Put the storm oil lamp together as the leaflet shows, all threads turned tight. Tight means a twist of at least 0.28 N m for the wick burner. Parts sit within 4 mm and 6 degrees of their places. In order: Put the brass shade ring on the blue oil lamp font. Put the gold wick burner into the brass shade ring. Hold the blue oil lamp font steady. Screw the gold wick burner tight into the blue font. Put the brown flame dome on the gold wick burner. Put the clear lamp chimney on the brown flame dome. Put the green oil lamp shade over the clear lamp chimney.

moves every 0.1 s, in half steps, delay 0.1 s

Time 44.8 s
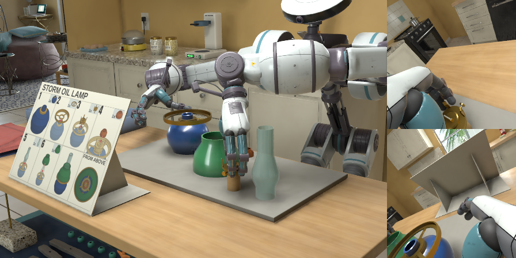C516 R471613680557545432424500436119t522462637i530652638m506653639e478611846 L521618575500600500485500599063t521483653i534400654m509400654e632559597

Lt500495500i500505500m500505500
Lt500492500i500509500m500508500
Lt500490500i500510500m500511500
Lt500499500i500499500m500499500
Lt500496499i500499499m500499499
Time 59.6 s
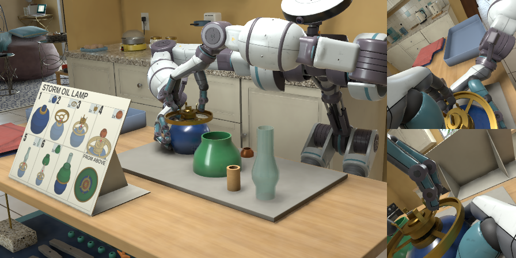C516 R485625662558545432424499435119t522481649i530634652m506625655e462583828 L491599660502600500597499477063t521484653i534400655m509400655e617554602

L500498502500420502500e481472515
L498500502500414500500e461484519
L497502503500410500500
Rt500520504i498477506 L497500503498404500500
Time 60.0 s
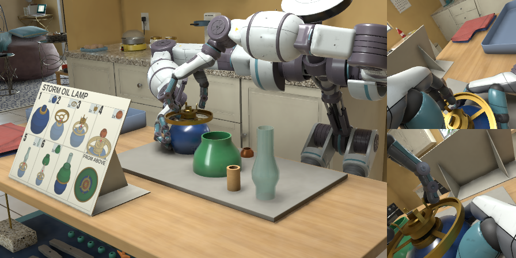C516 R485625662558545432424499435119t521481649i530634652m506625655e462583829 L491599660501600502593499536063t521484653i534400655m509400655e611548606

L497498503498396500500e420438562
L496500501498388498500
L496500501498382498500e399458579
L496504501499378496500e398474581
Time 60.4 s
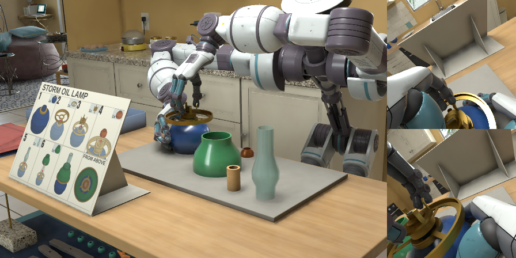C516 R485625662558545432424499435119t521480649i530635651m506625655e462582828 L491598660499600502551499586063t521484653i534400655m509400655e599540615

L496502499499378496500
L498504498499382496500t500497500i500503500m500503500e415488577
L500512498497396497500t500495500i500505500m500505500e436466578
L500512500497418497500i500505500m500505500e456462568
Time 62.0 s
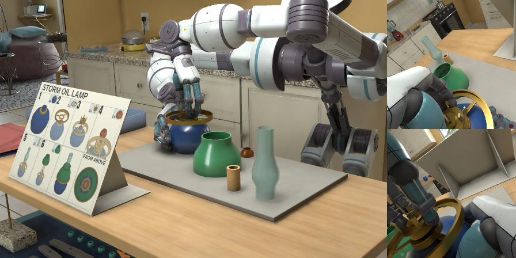C516 R485625662558545432424499435119t521479648i530634652m506624656e462582828 L490601660500600500465500594050t522476653i534408655m509405655e578534635

L503498503500622502500
L502498502500622502500e602516419
L504498499500620502500
L504496499500616502500e601548421
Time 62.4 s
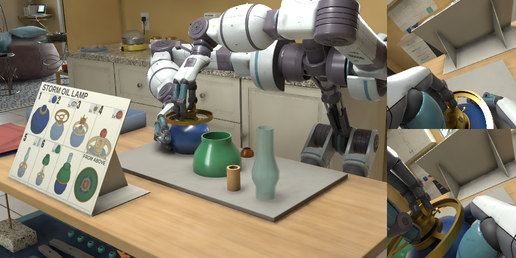C516 R485625662558545432424499435119t521479648i530634652m506624656e462583828 L490602660502600500549499587050t522477653i534408655m509405655e595535621

L503498497501606504500
L503498497501598504500e573560444
L503498495501592504500
L501498496502586502500
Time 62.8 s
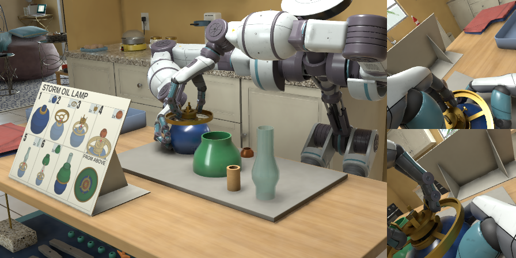C516 R485625662558545432424499435119t521479649i530634652m506624656e462583829 L491602661501600499598499522050t523477653i534408655m509406655e614548605

L501498494502580502500
L501498494502578502500
L501500494502578502500e495566487
L499500494502578500500
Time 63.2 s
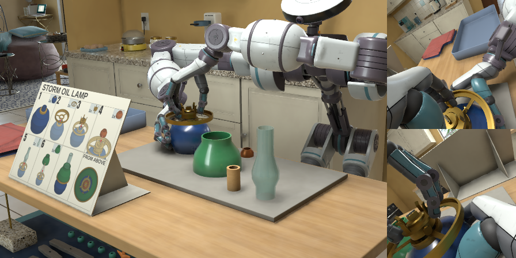C516 R485625662557545432424499435119t522479649i530634652m506624656e462583829 L492602661501600499594499465050t523477653i534408655m509406655e616562601

L499500494502580500500
L499502494502584500500t497486498m500507499
L499502496500572500500t498492499i500504499m500504499e448546516
L497502497500544500500t500499500i500501500m500501500
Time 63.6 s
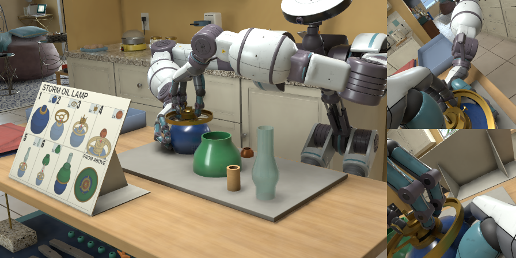C516 R485625662557545432424499435119t522479649i530634652m506624656e462583828 L492602660500600500560500420050t523477653i534408655m509406655e607574603

L498502498500520500500t500501500i500499500m500499500
hold
Lt499501500i500499500m500499500
Lt499501500m500499500
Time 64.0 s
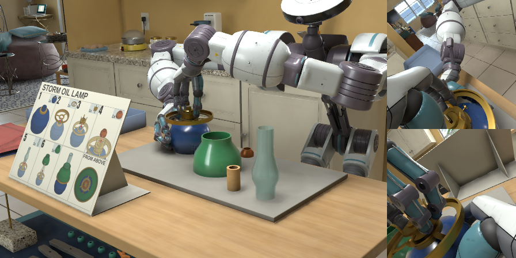C516 R485625662558545432424499435119t521479649i529634652m506624656e462583829 L491602660500600500553500415054t524479654i534406655m509404655e605576603

Lt499505500i499496500m500495500
Lt498506500i499493500m500494500
Lt498504500i499493500m500496500
Li500497500m500500499
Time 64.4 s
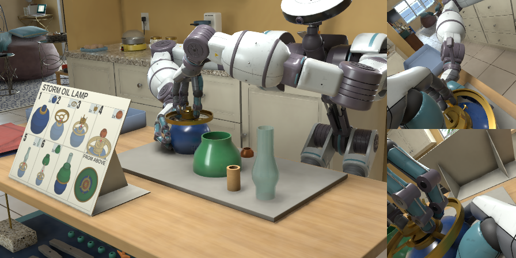C516 R485625662558545432424499435119t521479649i530634652m506624656e462583829 L491602660500600500553500415065t522484654i534400655m509399655e605576603

L500496500500492500500m500501500
L500486500500464500500i500501500e527468492
L500478500502434500500e552446484
L502482502502420502500e557430487
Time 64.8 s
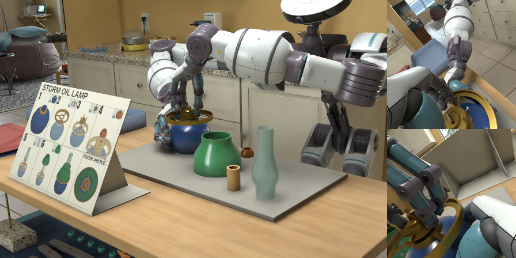C516 R485625662558545432424499435119t521479649i530634652m506624656e462582829 L491599660501600500572499431065t522484654i534399655m509400655e610570602

L503494503500418502500e550430493
L499496504500420502500
L498498502500420502500
L498498502500420502500
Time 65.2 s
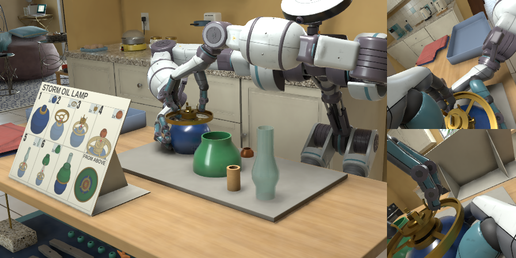C516 R485625662558545432424499435119t521479649i530634652m506624656e462583828 L491599660501600500598499483064t522484654i534400655m509400655e617555602

L500498502500420502500e487468513
L498498502500416502500e463484519
L497500503500410502500
L497500503498404500500
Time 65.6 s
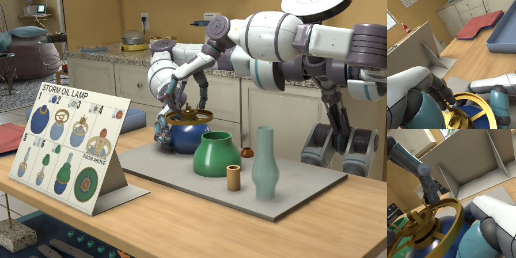C516 R485625662558545432424499435119t521479649i530634652m506624656e462583829 L491599660500600502591499542064t522484654i533400655m509400655e611549606

L497500503498396498500e423438559
L496500501500390498500
L496500501498384498500e401456578
L496502499497380497500e398472581
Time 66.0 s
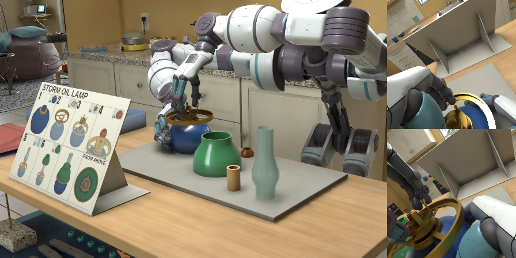C516 R485625662558545432424499435119t521479649i530634652m506624656e462583828 L491599660499600502534498594064t522484654i533400655m509400655e595539619

L496502499497376497500e399492579
L498506498499380496500t500498500i500502500m500503500e413490577
L500514498499394496500t500495500i500505500m500506500e432472577
L500514500499416496500e454462568
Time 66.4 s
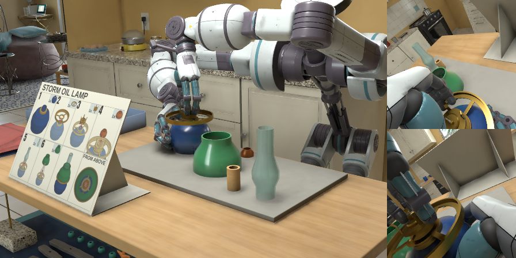C516 R485625662558545432424499435119t521479649i530634652m506624656e462583828 L490600660498600501460498592063t522484654i533401655m509401655e581537630

L500510500497450497500t499496500i500505500m500506500e471478544
L500508500500478498500t499496500i500506500m500501500e486496518
Lt500496500i500506500e493500506
L498504502t500496500i500501500
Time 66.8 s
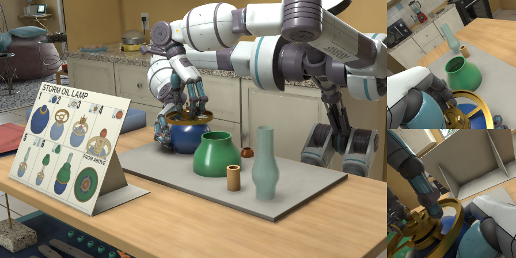C516 R485625662558545432424499435119t521479649i530634652m506624656e462582828 L490601659499600500433500574053t521479654i534407655m510403655e575533639

L498502502500500500500t500499499i500502499m499502499
Lt500495499i499505499m499505499
Lt501490498i499508499m499508498
L498502502500510500500t501487498i499509499m500509498
L499502504500540500500e515510478
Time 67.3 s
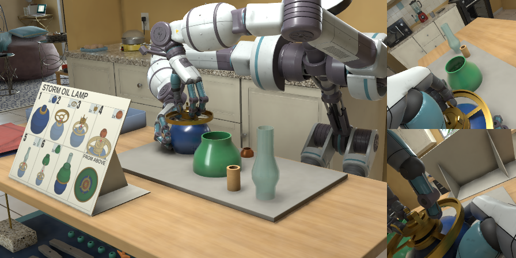C516 R485625662558545432424499435119t521479649i530634652m506624656e462582828 L490601659499600500433500575050t521476653i534408655m509404655e575532639

L501502504500572500500t501487498e535516455
L501500504500600500500t500488498m500509498
L501500504500616500500
L503500503500622500500e590500428
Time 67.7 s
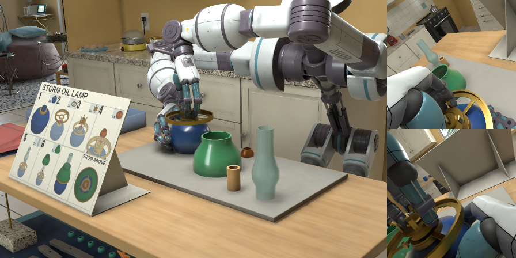C516 R485625662558545432424499435119t521479649i530634652m506624656e462583829 L490602660500600500473500596049t522476653i534408655m509404654e581534632

L505498503500624502500
L504498501500622502500e604530419
L504500499500616502500
L504498499500608502500e587556433
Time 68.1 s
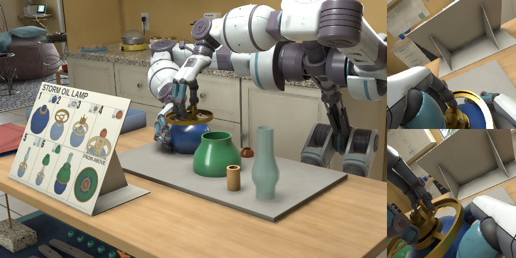C516 R485625662558545432424499435119t521479649i530634652m506624656e462583829 L491602661501600500557499582050t522477653i534409655m509405654e600536617

L503498497501600504500
L503500495501592504500e559564454
L503500493502586502500t498486498m500506499
Rt500523505i499478506m501496500 L503500493502580502500
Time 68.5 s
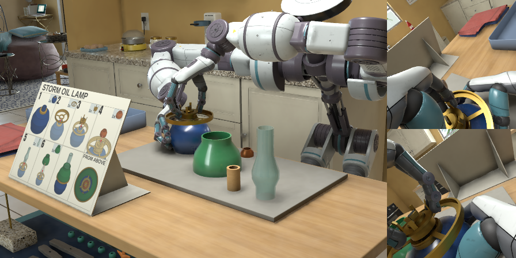C516 R485625662558545432424499435119t522479649i530634652m506624656e462583829 L491602661501600499597499524050t523477653i534409655m509406654e614548605

L501500494502578502500
L501502494500580502500
L499502494500580502500e480566494
L499502494502580500500
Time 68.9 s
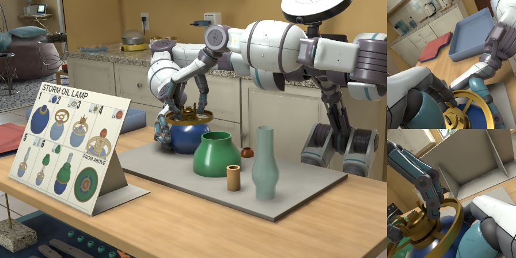C516 R485625662558545432424499435119t522479649i530634652m506624655e462582828 L492602661501600499594499466050t523477653i534409655m509405655e616562601

L497504495502584500500
L497504495502576500500t498492499i500504499m500504499
L497504497500548500500t500499500i500501500m500501500
L497504497500520500500t500501500i500499500m500499500
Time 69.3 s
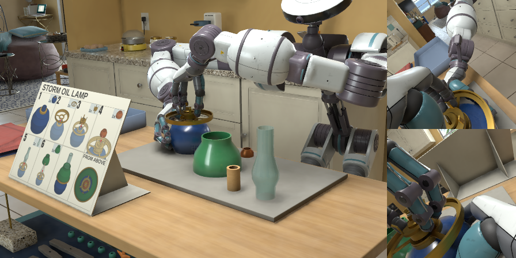C516 R485625662558545432424500435119t521479649i530634652m506624655e462582828 L492602661500600500561500421050t523477653i534409655m509405655e607575603

L497502497500506498500
Lt499501500i499499500m500499500
Lt499501500m500499500
Lt499504500i499497500m500496500
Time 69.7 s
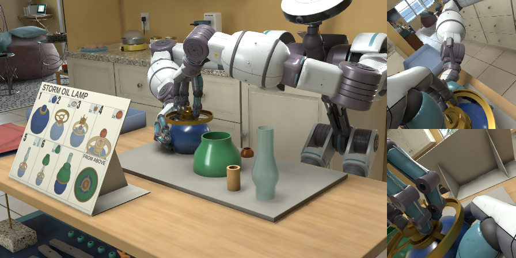C516 R485625662558545432424499435119t521479649i530634652m506624655e462582828 L491602660501600500553500415054t524479653i534406655m509404655e604576604

Lt498506500i500493500m500495500
Lt498504500i500492500
Li500495500m500499500
Rt502523505i497478506 L500492502500480502500i500499500e521480493
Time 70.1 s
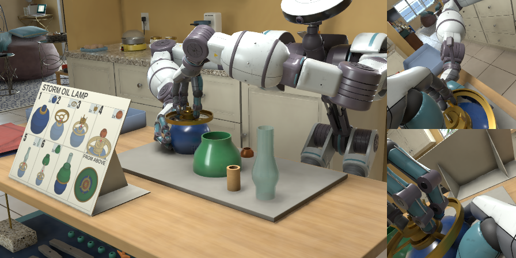C516 R485625662558545432424499435119t521479649i530634652m506624655e462582828 L491602660501600500553499415065t522484653i534399655m509399655e604576604

Re500498498 L500482502500448502500i500502500e544452486
L502478500500426500500
L502488500500420502500
L500494502500420502500
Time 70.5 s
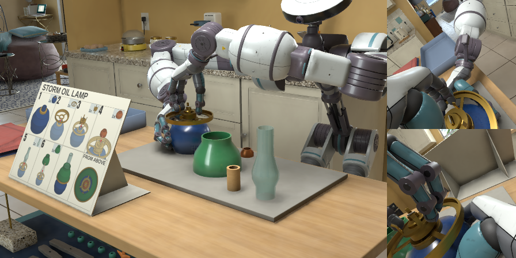C516 R485625662558545432424499435119t521479649i530633652m506624655e462582828 L491600660501600500577499436064t522484653i534400655m509400655e611568602

L500498502500422502500e534424505
L500496502501422504500
L498498502501422504500e502440516
L498500502500418502500e475482514
